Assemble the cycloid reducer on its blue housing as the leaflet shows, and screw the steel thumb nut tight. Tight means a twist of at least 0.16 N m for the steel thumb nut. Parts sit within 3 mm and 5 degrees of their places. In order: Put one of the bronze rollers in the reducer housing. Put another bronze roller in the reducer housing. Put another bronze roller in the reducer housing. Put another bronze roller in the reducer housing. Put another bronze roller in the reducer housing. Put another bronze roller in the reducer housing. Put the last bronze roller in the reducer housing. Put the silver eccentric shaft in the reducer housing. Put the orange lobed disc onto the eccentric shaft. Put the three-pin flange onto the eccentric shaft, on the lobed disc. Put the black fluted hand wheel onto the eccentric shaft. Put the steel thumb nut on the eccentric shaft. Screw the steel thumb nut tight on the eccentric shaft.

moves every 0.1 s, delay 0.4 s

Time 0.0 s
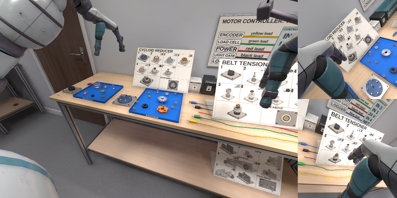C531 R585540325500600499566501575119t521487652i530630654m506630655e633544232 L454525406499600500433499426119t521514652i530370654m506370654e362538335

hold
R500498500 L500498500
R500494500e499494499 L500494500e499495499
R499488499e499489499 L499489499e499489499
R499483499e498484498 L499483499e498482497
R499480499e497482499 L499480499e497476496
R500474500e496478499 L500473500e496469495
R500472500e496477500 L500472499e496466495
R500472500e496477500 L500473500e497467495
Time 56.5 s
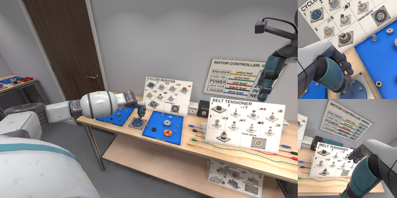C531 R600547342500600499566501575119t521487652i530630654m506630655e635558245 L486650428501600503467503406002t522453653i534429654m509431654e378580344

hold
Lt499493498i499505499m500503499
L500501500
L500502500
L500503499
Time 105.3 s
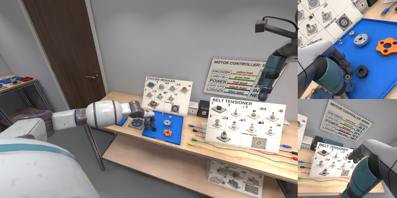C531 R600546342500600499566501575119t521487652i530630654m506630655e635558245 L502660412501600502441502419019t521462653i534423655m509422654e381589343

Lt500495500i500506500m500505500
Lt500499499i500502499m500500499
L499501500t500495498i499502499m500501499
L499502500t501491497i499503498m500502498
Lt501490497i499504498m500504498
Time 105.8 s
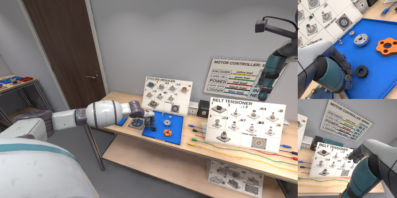C531 R600546342500600499566501575119t521487652i530630654m506630655e635558245 L502660412501600502441502419006t521455654i534430655m509429655e381589343

L500502500i499505498
hold
hold
hold
hold
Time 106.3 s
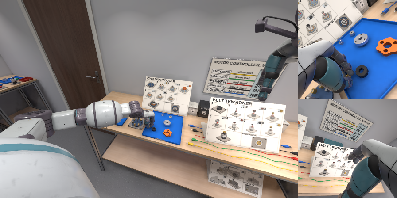C531 R600546342500600499566501575119t521487652i530630654m506630655e635558245 L501660412501600502441502419003t522453653i534432654m509429654e381588343

L500496500
L501491500
L501485501500497500500
L500483500500493500500
L499479500500488500500
L498477501500485500500
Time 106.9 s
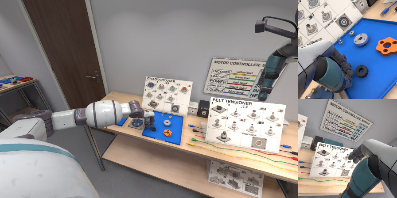C531 R600546342500600499566501575119t521487652i530630654m506630655e635558245 L501659412501600502441502419002t522453653i534433654m509429654e381588343

L495476503500483500500
L491477505500482500500
L486481508500481500500
L482487510500481501500
L478494512500481501500
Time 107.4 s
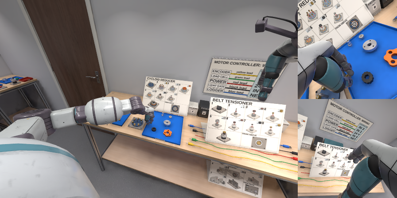C531 R600546342500600499566501575119t521487652i530630654m506630655e635558245 L501650412501600502456502410002t522453653i534433654m509429654e381587343

L477500512500481501500
L479506511500482501500
L484510509500484501500
L490517506501490501500
L496522502501495501500
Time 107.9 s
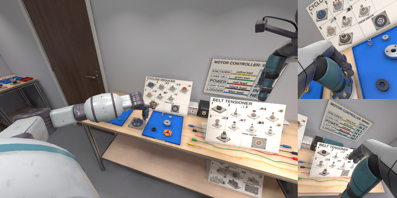C531 R600546342500600499566501575119t521487652i530630654m506630655e635558245 L492643417501600502487502401002t522453653i534433654m509429654e382587344

L499520500
L500513500
L500506500
hold
hold
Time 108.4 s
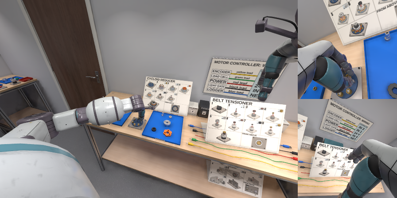C531 R600546342500600499566501575119t521487652i530630654m506630655e635558245 L487650420500600503507503400002t522453653i534433654m509429654e383592342

hold
L501501500
L501502500
L501503499499500500500
L500503499
L500503500
L499503500
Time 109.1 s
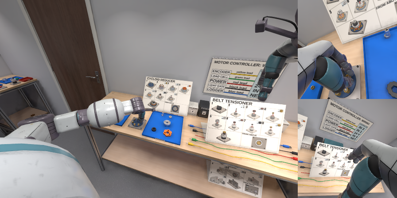C531 R600546342500600499566501575119t521487652i530630654m506630655e635558245 L487652420500600503506503400002t522453653i534433654m509429654e384594342

L500503500
L500502500
L500503500e501499501
L500504500e500499501
L500505500e501500500
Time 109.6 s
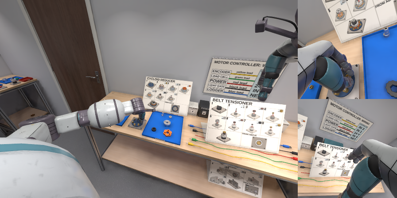C531 R600546342500600499566501575119t521487652i530630654m506630655e635558245 L487654420500600502506502400002t522453653i534433654m509429654e384594342

L500505500
L500504500
L500505500
L500504500
hold
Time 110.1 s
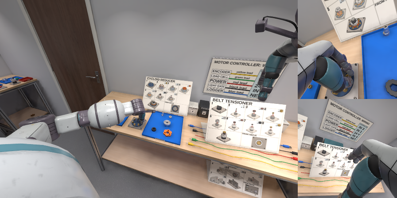C531 R600546342500600499566501575119t521487652i530630654m506630655e635558245 L487656420499600502506502400002t522453653i534433654m509429654e384594342

L500500500
hold
hold
hold
hold
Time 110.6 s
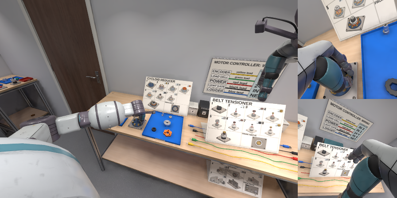C531 R600546342500600499566501575119t521487652i530630654m506630655e635558245 L487658420500600502506502400002t522453653i534433654m509429654e384595342

hold
Lt501494498i499503499
Lt500498500i500501500m500501500
Lt500501500i500499500m500499500
hold
Lt500501500i500499500m500499500
Li500499500m500499500
Lt500502500i500497500m500497500
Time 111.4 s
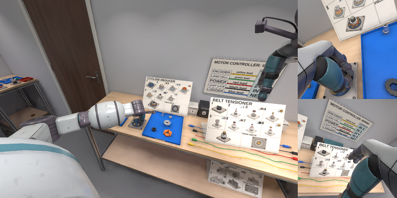C531 R600546342500600499566501575119t521487652i530630654m506630655e635558245 L487657420500600502506502400002t522453653i534432654m509429654e384595342

Lt500507500i500491500m500492500
Lt500509499i499488499m500489500
Lt500507500i499492500m500488501
Lm500490501
Lm501492502
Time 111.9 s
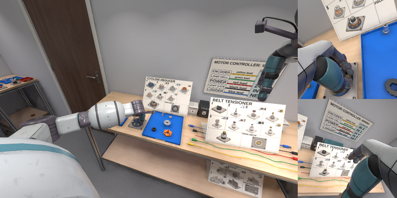C531 R600546342500600499566501575119t521487652i530630654m506630655e635558245 L487657420500600502506502400007t521456653i534430655m509427654e384595342

L501501501m501493502
L501496501
L501488501500500500500
L505475504500497500500m501496502
L511464507500494500500m501499501
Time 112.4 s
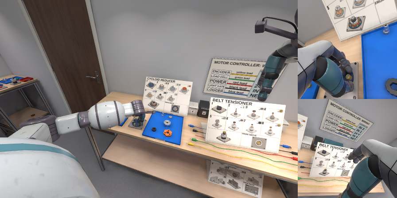C531 R600546342500600499566501575119t521487652i530630654m506630655e635558245 L487657420499600503507503400025t521464653i533420654m508418653e384595342

L525469514500489500500m500506500
L539481521500485500500m499507499
L550493527499483500500e577536523
L554497530500482501500e583528523
L554499530500481501500m500501500e586520521
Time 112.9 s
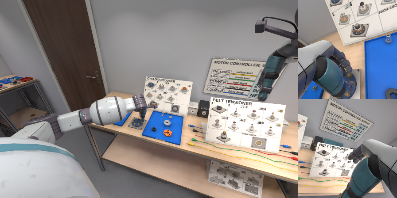C531 R600546342500600499566501575119t521487652i530630654m506630655e635558245 L490646422500600503512503401028t521464653i533420654m510413655e387595344

L554500528501481501500e586513517
L552500527501482501500e583504514
L549502525502483501500e578498511
L538509519501487501500
L525517513501491501500
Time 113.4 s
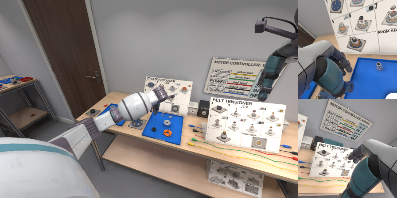C531 R600546342500600499566501575119t521487652i530630654m506630655e635558245 L514643435499600501542501409025t521464653i533420654m509419654e422609353

L511518507
L504515502
L500508500
L500504499501500500500
L500501500
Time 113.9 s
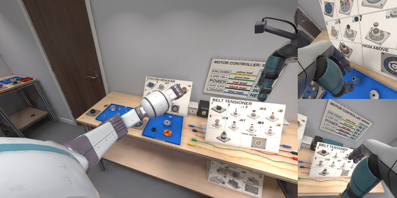C531 R600547342500600499566501575119t521487652i530630654m506630655e634558245 L533647445498600501561502421025t521464653i533420654m509420655e455609358

hold
hold
L499501501
L499502502
L498504502
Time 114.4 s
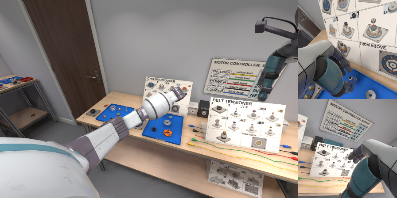C531 R600546342500600499566501575119t521487652i530630654m506630655e635558245 L533650446498600502562503421025t521464653i533420654m509420655e457611357

L499505502
L499506501
L500506500
L500506500
L500506500
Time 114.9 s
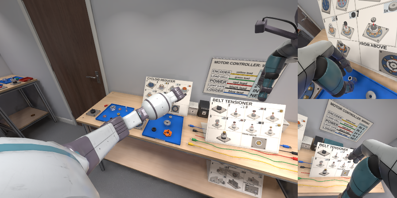C531 R600546342500600499566501575119t521487652i530630654m506630655e635558245 L533651446498600502562503421025t521464653i533420654m509420655e457611357

L500506500
L500506500
L500505500
L500504500
hold
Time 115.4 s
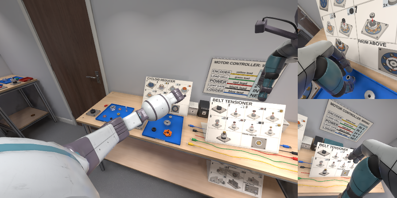C531 R600546342500600499566501575119t521487652i530630654m506630655e635558245 L533654446498600502562503421025t521464653i533420654m509420655e457612356

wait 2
Lt500498500i500502500m500503500
Lt500495500i500504500m500505500
Li500505500m500505500
Lt500496500i500505500m500505500
Lt500496500i500505500m500505500
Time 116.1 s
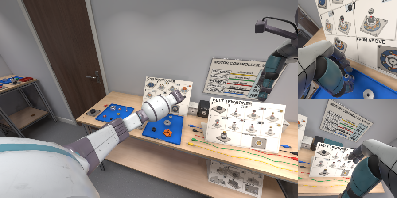C531 R600546342500600499566501575119t521487652i530630654m506630655e635558245 L533656446498600502562503421024t521464653i533420654m509420655e458613356

Lt500496500i500505500m500505500
Lt500496500i500505500m500505500
Lt500496500i500505500m500505500
Lt500496500i500505500m500505500
Lt500501500i500506500m500500499
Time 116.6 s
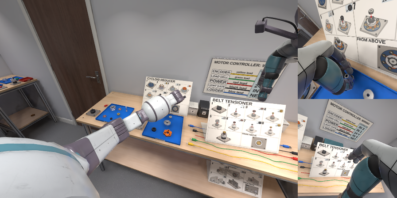C531 R600546342500600499566501575119t521487652i530630654m506630655e635558245 L533656446498600502562503421011t521458653i533427655m509427655e458613356

Lt500496499i500502499m500502499
Lt500492497i499502498m500503498
Lt501491497
Li499502499m500504498
R500500500 L500498500i499504499
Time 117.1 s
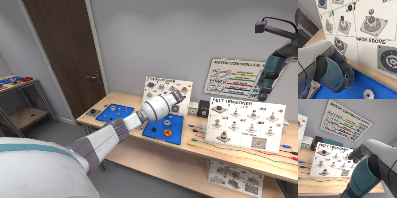C531 R600546342500600499566501575119t521487652i530630654m506630655e635558245 L533656446498600502562503421004t522456654i534433656m509431655e458613356

L500494500
L500488500500501500500
L500481500500505500500
L498475499500511500500
L493473497500522500500e463490506
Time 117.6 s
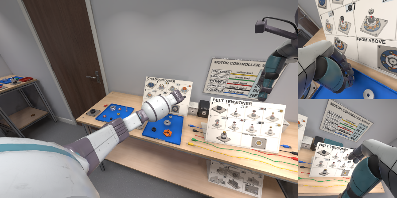C531 R600546342500600499566501575119t521487652i530630654m506630655e635558245 L533655446498600502562503421002t522454653i534431655m509432654e458613356

L486474495500531500500t500493498e445488505
L478479493499536499500t500492498m499505498e432487501
L473484490499538499500t500491497i499505498e428486496
L470490488499538499500e425482492
L469493487499538499500
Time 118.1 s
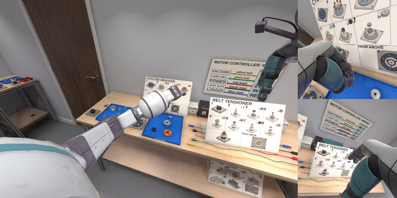C531 R600547342500600499566501575119t521487652i530630654m506630655e634558245 L531645446497600503543504410002t522454653i534432655m509432654e450610357

L468497487499538499500
L468499487499539498500
L468500487499539498500
L467500488499538498500
L467500488498538499500
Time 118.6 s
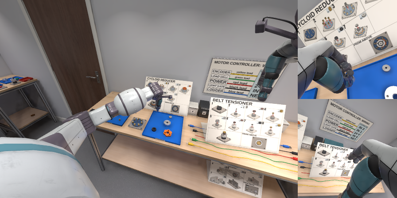C531 R600546342500600499566501575119t521487652i530630654m506630655e635558245 L518639440498600503480503402000t522453652i534432654m508433654e417602356

L468500489498538499500e468463494
L470499490499536499500e476469495
L470499490499535499500
L470499489498536499500
L469500489498537499500
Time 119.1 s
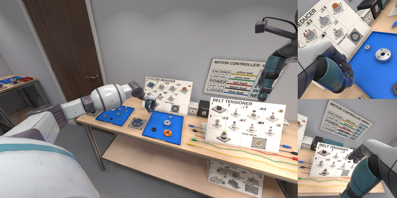C531 R600546342500600499566501575119t521487652i530630654m506630655e635558245 L502639434500600502423502436000t522453652i534432654m508433654e390586350

L471501489498536499500
L473501489498534500500
L477500491499529500500
L482500493499523500500
L489503495498514501500
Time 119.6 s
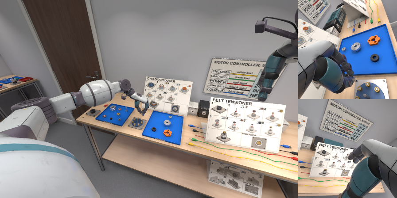C531 R600546342500600499566501575119t521487652i530630654m506630655e635558245 L487639428502600501400502493000t522453652i534432654m508433654e382577348

L494506498498507501500
hold
Lt499495499i499504499m500502499
hold
hold
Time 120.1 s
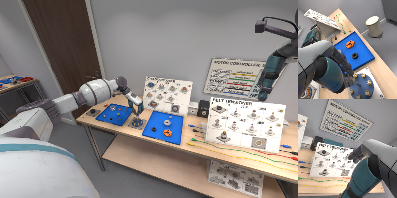C531 R600546342500600499566501575119t521487652i530630654m506630655e635558245 L478640424503600499405503532000t522453652i534432654m508433654e385580349

Lt501494499i499503499m500503499
L500501499501499499500
L500503499502498498500
L499504499502498497500
L499504499
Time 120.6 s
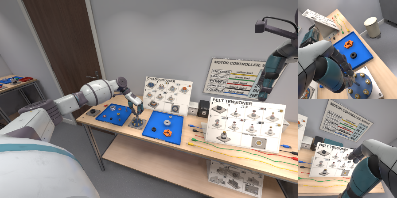C531 R600546342500600499566501575119t521487652i530630654m506630655e635558245 L477640424503600499406503533001t521454653i534432655m508432654e386581350

L500504500
hold
L500503500
L500503500
L500503499
